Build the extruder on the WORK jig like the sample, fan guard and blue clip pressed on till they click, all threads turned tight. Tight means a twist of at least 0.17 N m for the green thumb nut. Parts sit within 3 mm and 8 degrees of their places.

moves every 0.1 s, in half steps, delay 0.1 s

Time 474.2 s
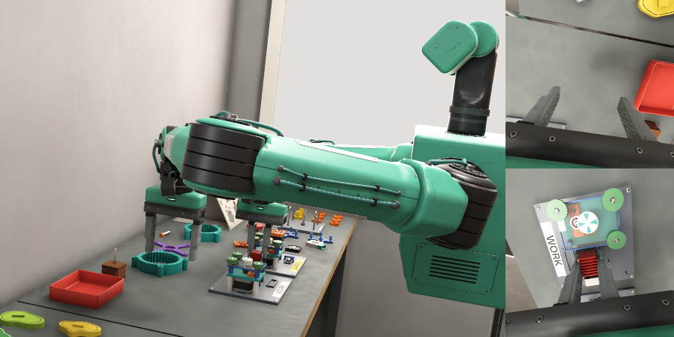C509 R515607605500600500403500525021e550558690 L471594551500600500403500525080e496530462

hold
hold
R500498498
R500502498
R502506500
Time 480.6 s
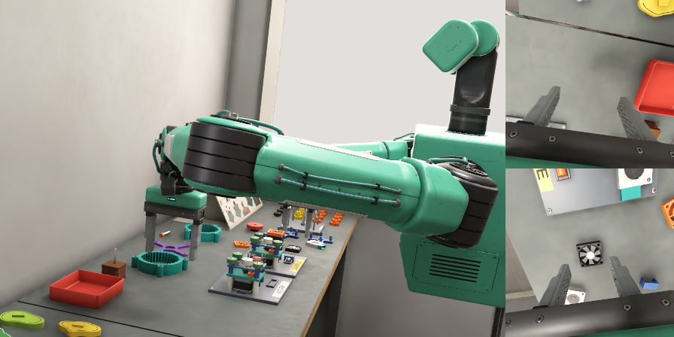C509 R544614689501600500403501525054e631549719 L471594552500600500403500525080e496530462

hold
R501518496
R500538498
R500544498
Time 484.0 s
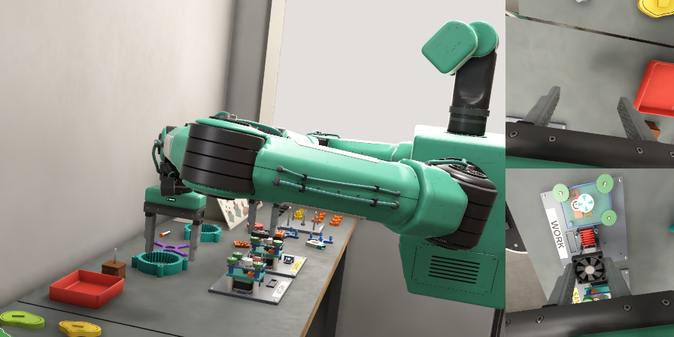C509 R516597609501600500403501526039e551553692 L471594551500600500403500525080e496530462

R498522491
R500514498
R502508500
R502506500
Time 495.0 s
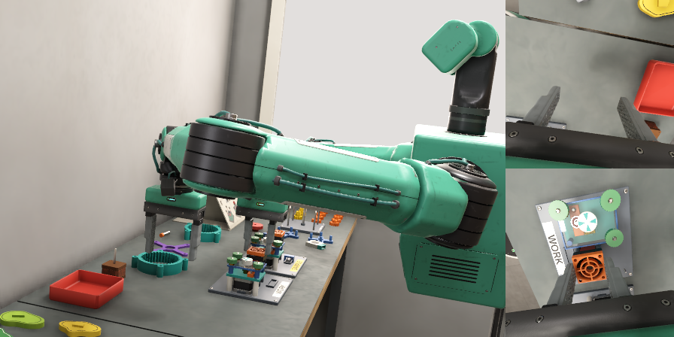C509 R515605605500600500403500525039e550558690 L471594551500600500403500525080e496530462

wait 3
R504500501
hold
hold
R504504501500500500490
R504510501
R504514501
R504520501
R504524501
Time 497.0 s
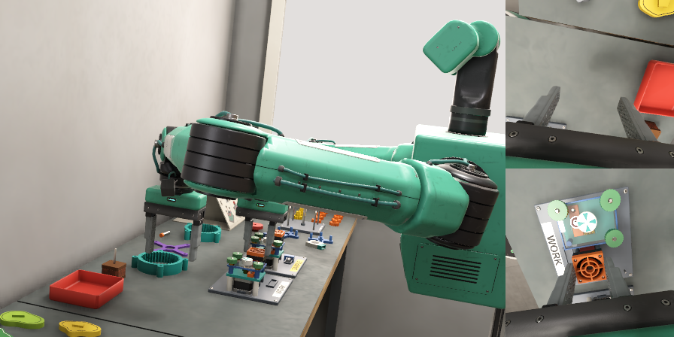C509 R515605605499600500403500525039e550558690 L471594551500600500403500525080e496530462

R504494501
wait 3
R502498500500500500500
hold
hold
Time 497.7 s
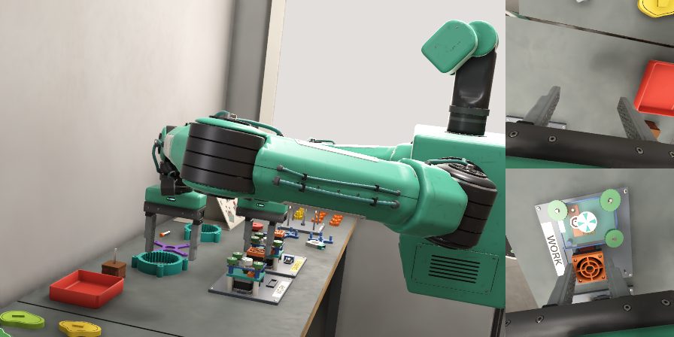C509 R515605605499600500403499525039e550558690 L471594551500600500403500525080e496530462

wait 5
R502498500500500500510
R502498500500500500505
hold
R502482500500500498500
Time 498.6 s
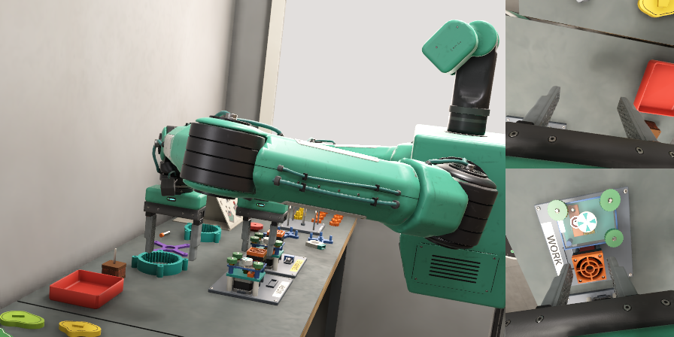C509 R515605606499600500403499525043e550558690 L471594551500600500403500525080e496530462

R501458502500498498514
R486444524500488500500
R463448553500476500500
R443464579500466500500
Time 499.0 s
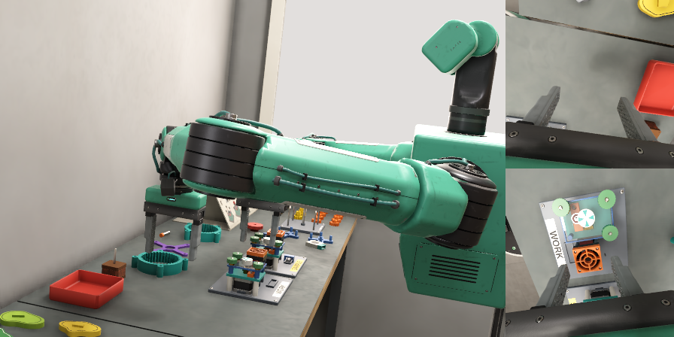C509 R513598607500600500402500522058e550554691 L471594551500600500403500525080e496530462

R434484591500460500500
R428496598502456500500
R428500598502456500500
R426500598502456500500
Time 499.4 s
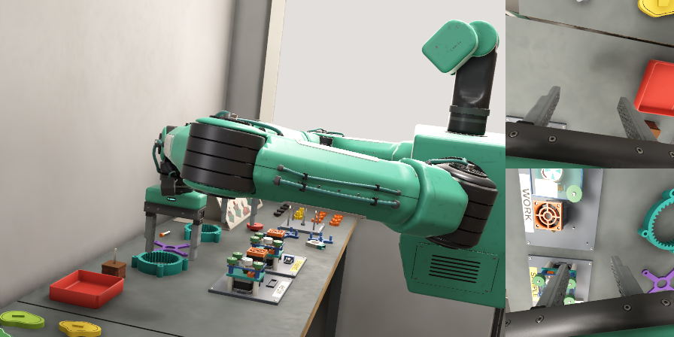C509 R500594626501600500400501494058e557551697 L471594551500600500403500525080e496530462

R426498596500456500500
R426498596500456500500
R426500598501456502500
R426500598501454502500
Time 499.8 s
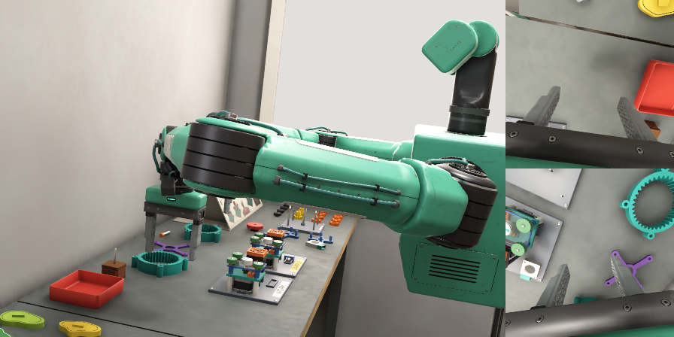C509 R484594648502600499407501462058e559551699 L471594551500600500403500525080e496530462

R426498598501454502500
R426500596501456502500
R427504592501458502500
R430514588501460502500
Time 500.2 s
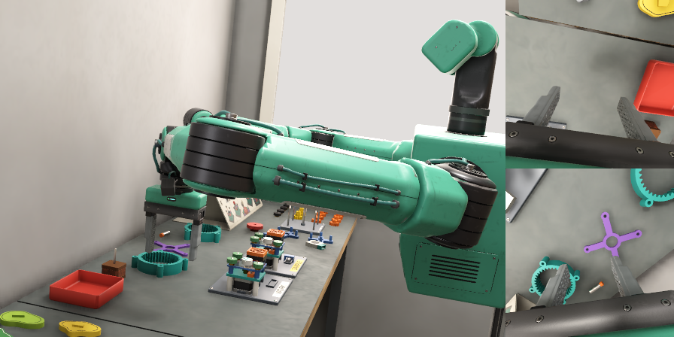C509 R469594669501600500425501434058e556549697 L471594551500600500403500525080e496530462

R436524582502462500500
R445538569502466500500
R454550555501472502500
R469560538501482502500
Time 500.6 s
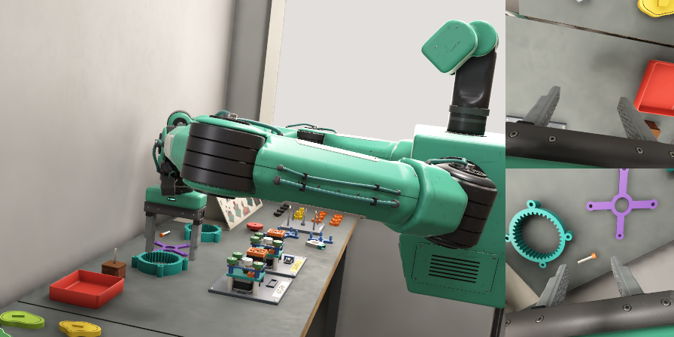C509 R455600687502600499445500416058e547549689 L471594551500600500403500525080e496530462

R483566521501490502500
R494556507
R500538500502498500500
R500518498
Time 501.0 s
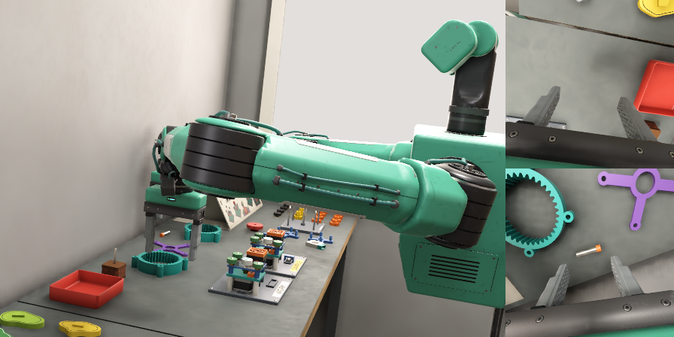C509 R451613693501600499453500412058e543554683 L471594552500600500403500525080e496530462

hold
hold
hold
hold
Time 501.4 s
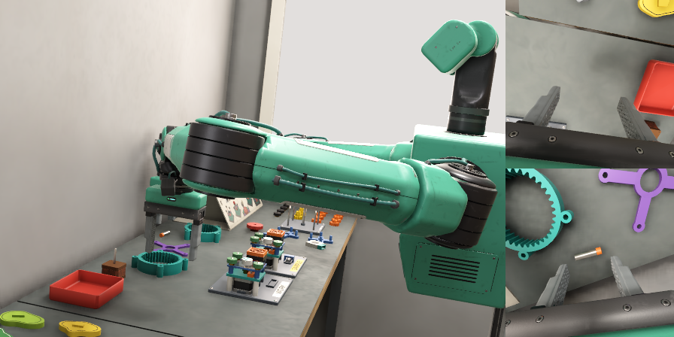C509 R450616693501600500454501411058e542555682 L471594551500600500403500525080e496530462

hold
hold
R505496497
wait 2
R502500499500498500500
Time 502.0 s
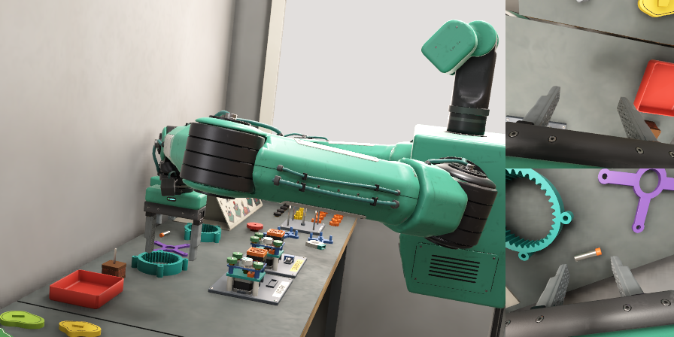C509 R451615693501600500454501411058e543555683 L471594551500600500403500525080e496530462

R504516501500488500500
R506534501501482502500
R506542499501486502500
R502536499500494500500
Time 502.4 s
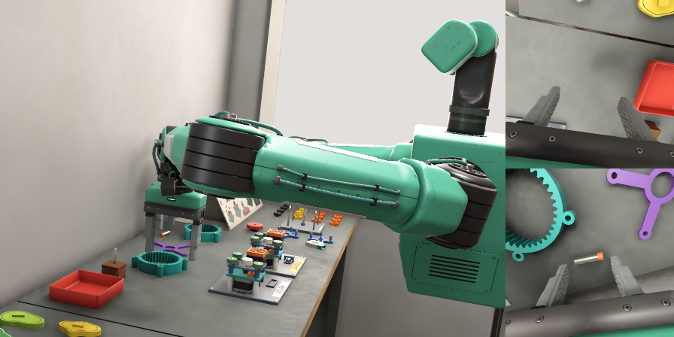C509 R451620693501600501462501408058e543557683 L471594551500600500403500525080e496530462

R502520499
R502506499
hold
R502496499500500500479
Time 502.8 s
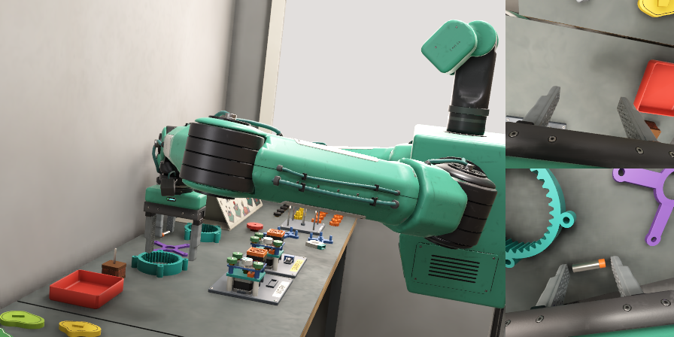C509 R451625693501600500463501407058e543559682 L471594551500600500403500525080e496530462

hold
hold
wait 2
R502498499500500502493
R502498499500500500504
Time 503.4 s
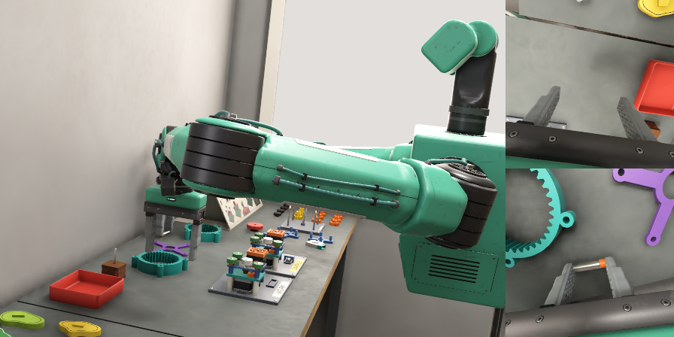C509 R451625693501600500463501407043e542559682 L471594551500600500403500525080e496530462

hold
hold
hold
hold
R504472499
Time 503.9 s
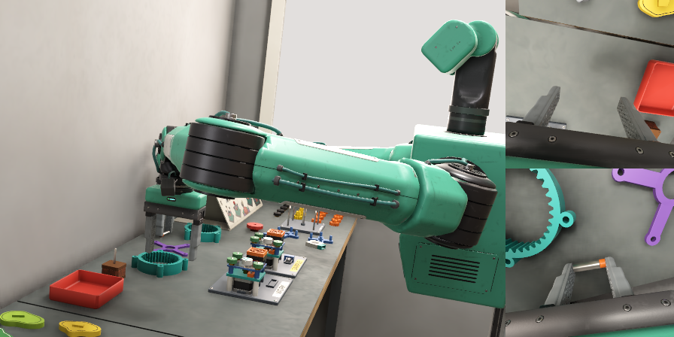C509 R451625693501600500463501407043e542559682 L471594551500600500403500525080e496530462

R507444497
R514418493
R526406486
R548410472
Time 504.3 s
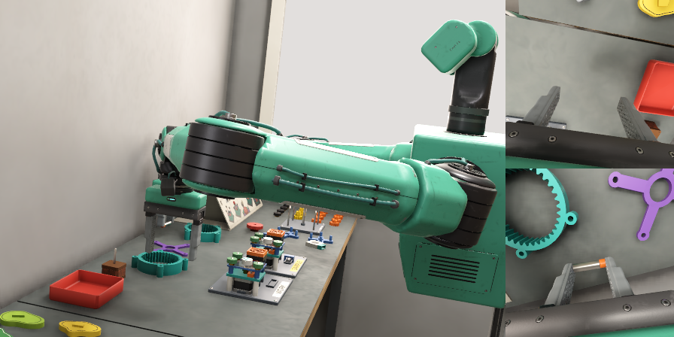C509 R452615693501600501463501407043e544555685 L471594551500600500403500525080e496530462

R567424458500500500500
R584446448
R596466440
R602484433499506498500
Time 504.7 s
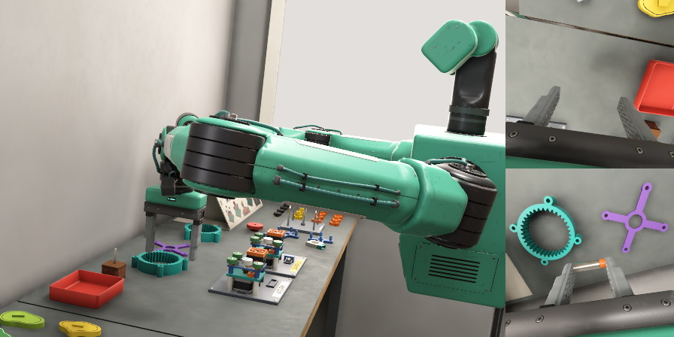C509 R464599685500600501463501407043e556549697 L471594551500600500403500525080e496530462

R603494429499518498500
R590498422498548500500e539502526
R575500417498580500500
R563500416498598500500
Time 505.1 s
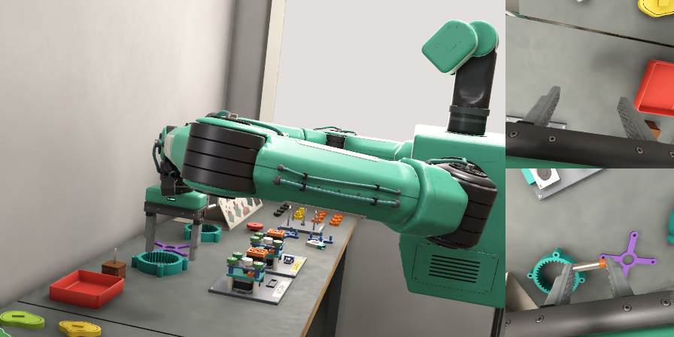C509 R484596670500600501448501415043e569550706 L471594552500600500403500525080e496530462

R556500419496602499500
R555500421496604499500
R555500421498604500500
R555500421500604500500
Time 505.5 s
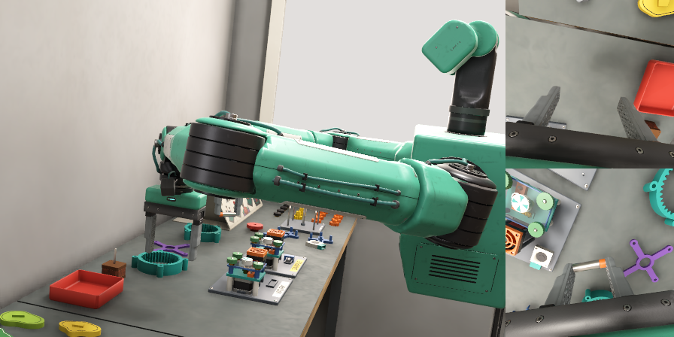C509 R496596653500600500404500472043e570551706 L471594551500600500403500525080e496530462

R554500420498604500500e480502487
R554500420498604500500
R555498422498604500500
R555498422498606500500
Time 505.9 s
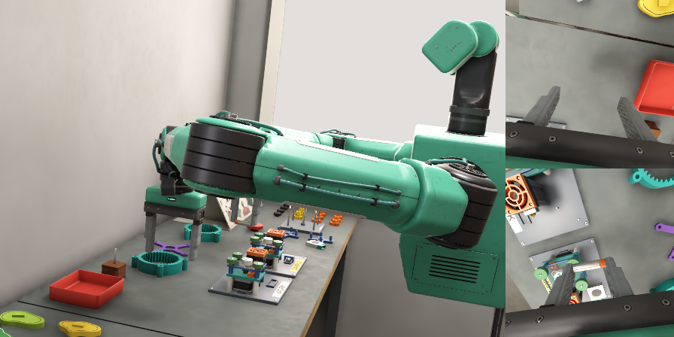C509 R507597636500600500411500546043e567552705 L471594551500600500403500525080e496530462

R553498424498604500500
R553500422500602500500
R553506424500602500500
R549522431498594500500e463514467
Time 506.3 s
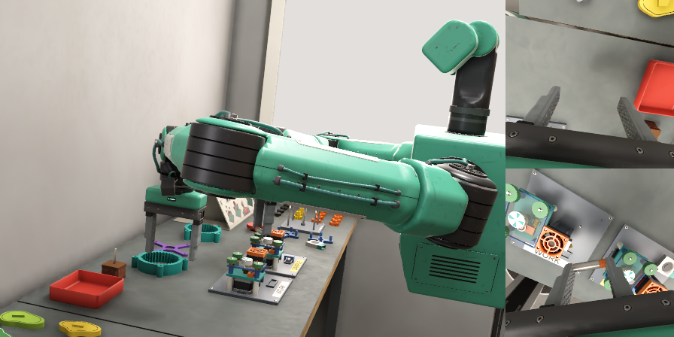C509 R518596619499600500467499594043e560554700 L471594551500600500403500525080e496530462

R542538442498580500500e468522468
R527552463500552500500e482530481
R512560482500524500500
R505552497498508500500
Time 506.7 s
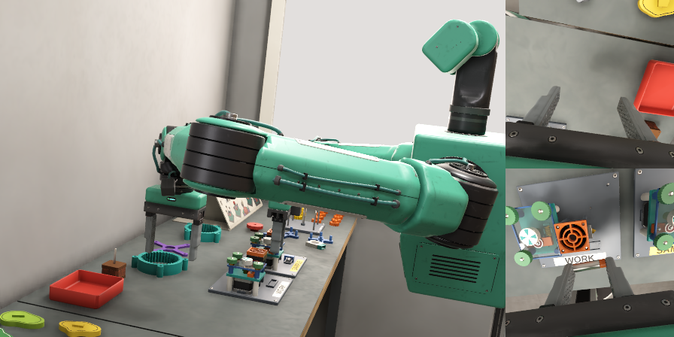C509 R526604607499600501523499597043e553558694 L471594551500600500403500525080e496530462

R502536500
R502522500
R500514498
R500508500
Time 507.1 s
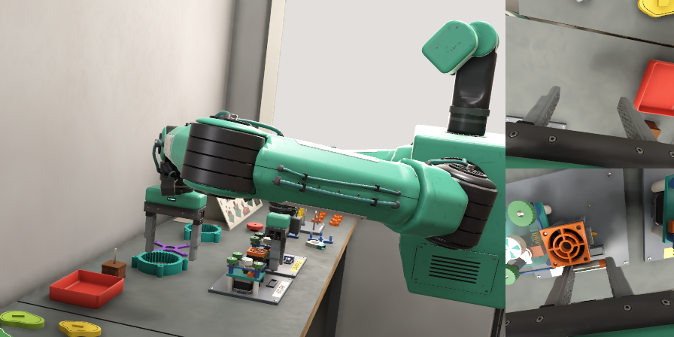C509 R526613606500600500526500596043e555563694 L471594551500600500403500525080e496530462

R502506500
hold
hold
hold
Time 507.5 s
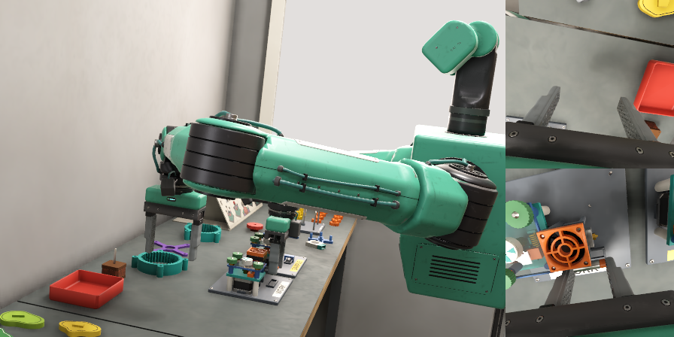C509 R526615606500600500526500597043e555564693 L471594551500600500403500525080e496530462

hold
hold
R500498500
hold
R502498500
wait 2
R502500500
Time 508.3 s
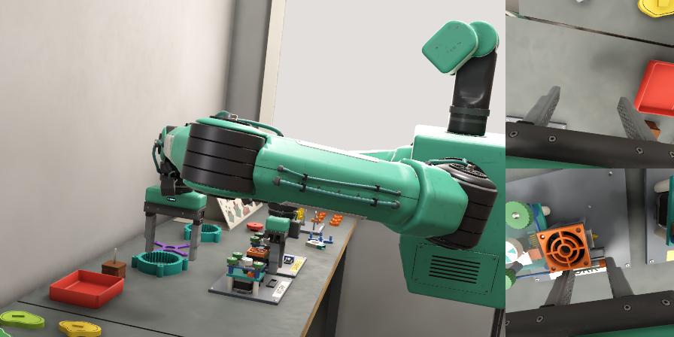C509 R526615606500600500526500597043e555564694 L471594551500600500403500525080e496530462

R502502500
R502506500
R502508500
R502510500
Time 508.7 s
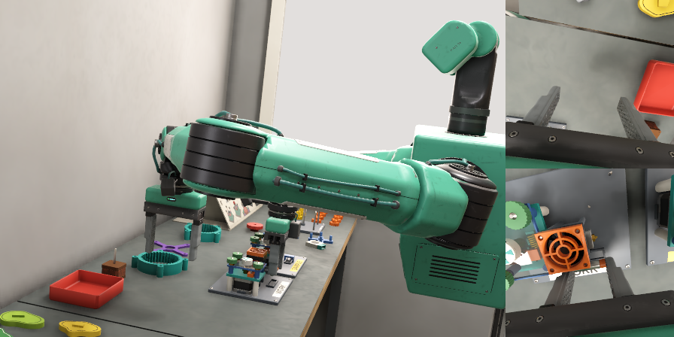C509 R526616606500600500526500597043e555564694 L471594551500600500403500525080e496530462

R500510500
R500510500
R502510500
R502510500
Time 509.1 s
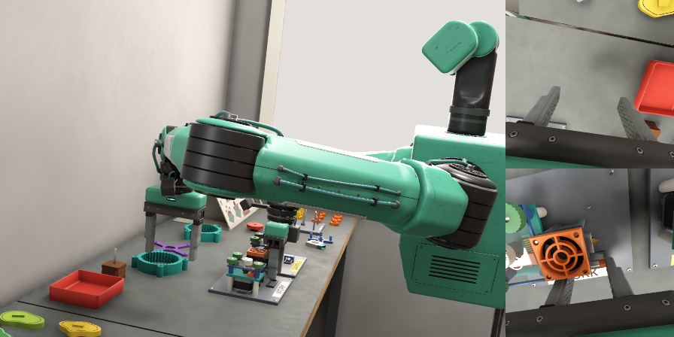C509 R526618606500600500526500597043e555566694 L471594551500600500403500525080e496530462

R502510500
R502510499
R502510499
R500510500
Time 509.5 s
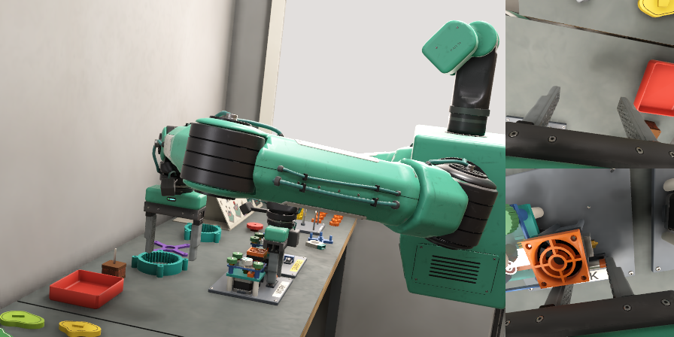C509 R526621606500600500526500597043e556567694 L471594551500600500403500525080e496530462

R502498500
hold
hold
hold
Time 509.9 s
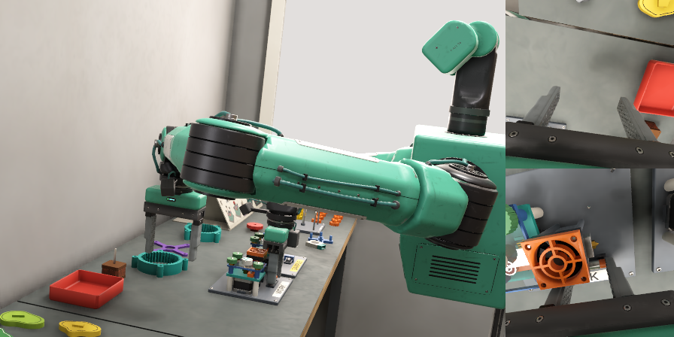C509 R526621607500600500526500597043e556567694 L471594551500600500403500525080e496530462

R502498499
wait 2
R500500498
R501500496
hold
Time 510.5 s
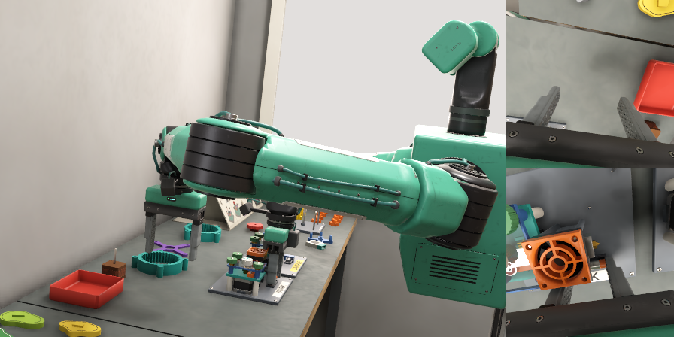C509 R526621606500600500526500597043e556568693 L471594551500600500403500525080e496530462

hold
R502500500
R504500501
R503498503
R501498502
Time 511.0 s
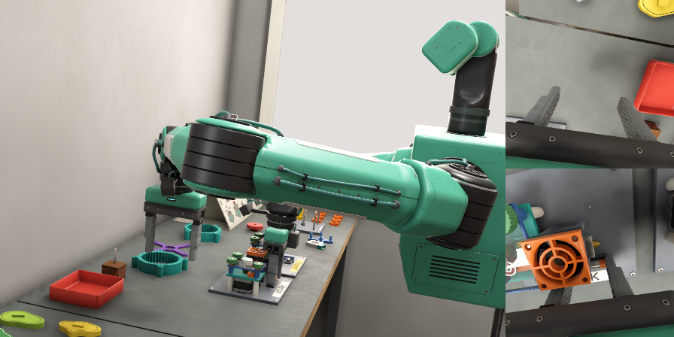C509 R526621606500600500526500597043e556568693 L471594551500600500403500525080e496530462

R500498502
R498498501
R498498500
R500500498
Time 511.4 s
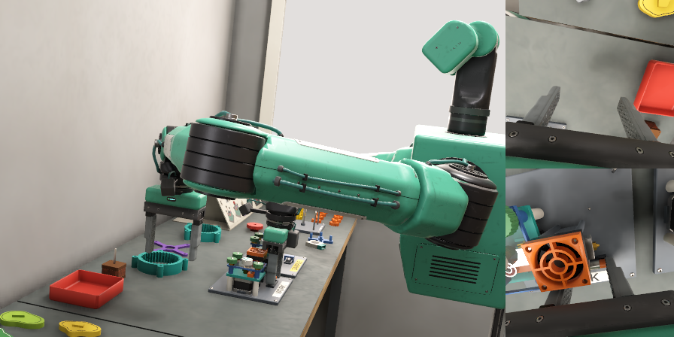C509 R526621606500600500526500597043e556568693 L471594551500600500403500525080e496530462

R503500497
hold
R504498499
hold
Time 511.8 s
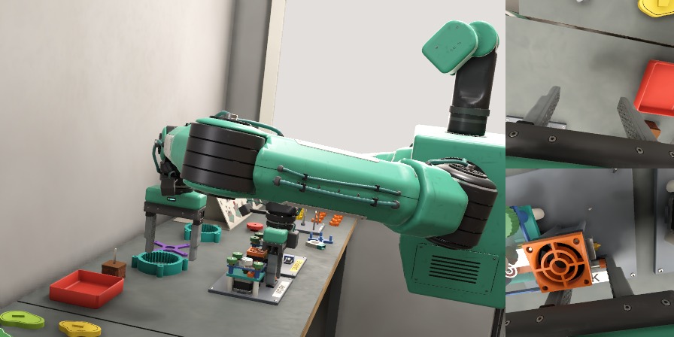C509 R526621606500600500526500596043e555568693 L471594551500600500403500525080e496530462

R502502500
R502506500
hold
hold
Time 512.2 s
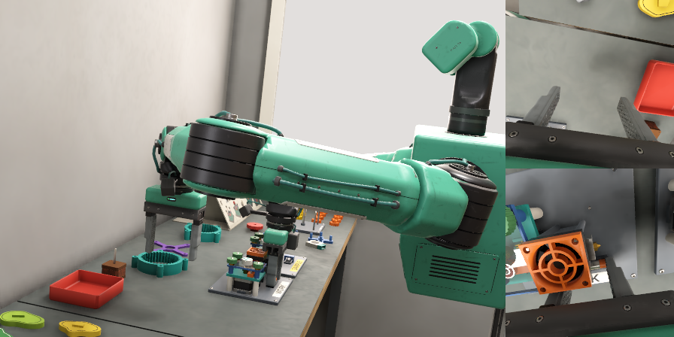C509 R526622606500600500526500597043e556568693 L471594551500600500403500525080e496530462

R502500500502500500510
R502500500502500500505
R500500500500500500500
hold
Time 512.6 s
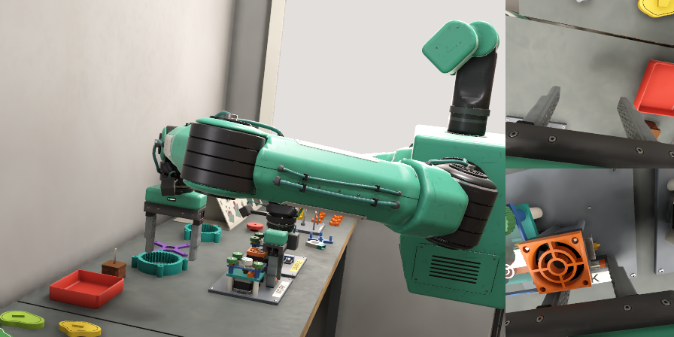C509 R526622606500600501526499597048e556568693 L471594551500600500403500525080e496530462

R502496500
R502478500
R502452499
R502426499
